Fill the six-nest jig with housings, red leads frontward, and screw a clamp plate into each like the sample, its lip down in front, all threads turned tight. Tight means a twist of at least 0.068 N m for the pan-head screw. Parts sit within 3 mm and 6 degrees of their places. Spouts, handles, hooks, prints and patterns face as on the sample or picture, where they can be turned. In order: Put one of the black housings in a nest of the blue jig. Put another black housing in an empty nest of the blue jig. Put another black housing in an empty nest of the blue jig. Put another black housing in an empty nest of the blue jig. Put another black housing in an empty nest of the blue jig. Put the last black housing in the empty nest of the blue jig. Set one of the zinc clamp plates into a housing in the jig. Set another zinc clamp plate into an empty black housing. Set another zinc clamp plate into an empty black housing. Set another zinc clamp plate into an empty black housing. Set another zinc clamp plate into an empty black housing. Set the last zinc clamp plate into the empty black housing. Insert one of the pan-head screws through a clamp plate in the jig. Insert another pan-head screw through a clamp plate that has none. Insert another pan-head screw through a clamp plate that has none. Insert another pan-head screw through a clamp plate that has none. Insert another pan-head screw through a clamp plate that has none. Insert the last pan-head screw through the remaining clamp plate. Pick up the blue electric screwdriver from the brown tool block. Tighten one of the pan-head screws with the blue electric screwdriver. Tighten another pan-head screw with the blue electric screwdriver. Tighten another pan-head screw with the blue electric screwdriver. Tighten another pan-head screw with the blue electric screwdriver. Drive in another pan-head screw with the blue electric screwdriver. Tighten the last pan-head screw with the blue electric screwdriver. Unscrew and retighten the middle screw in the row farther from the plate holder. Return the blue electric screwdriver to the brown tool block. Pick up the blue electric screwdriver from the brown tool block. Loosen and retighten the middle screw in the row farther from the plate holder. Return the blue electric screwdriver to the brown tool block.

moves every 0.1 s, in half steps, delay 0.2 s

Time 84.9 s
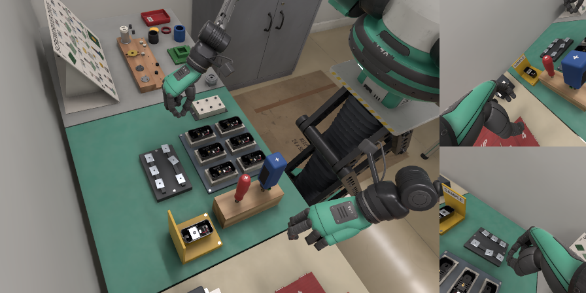C553 R490656389505599490411500454000t516538623i517554624m506544573r490540564l479539558e540595489 L564646307500600501598500519054t515488624i523419625m506419626r490460566l479460559e671576289

R506574425496508500500
R506580427496508498500
R506572432498506499500
R505564444497506501500
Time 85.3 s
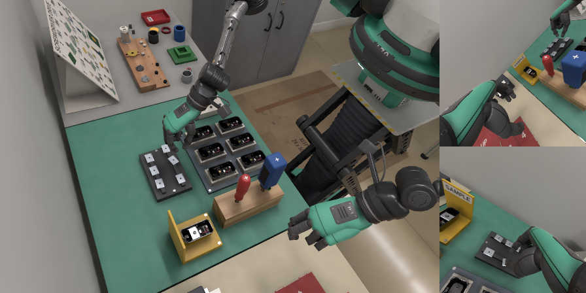C553 R491672372506599488409501459003t515533624i516560626m506544574r490540566l479539559e538604472 L564646307500600501598500519054t515488624i523419625m506419626r490460566l479460559e671575289

R504550464 Le475498497
R503534486e508514451
R503520499
R503506504
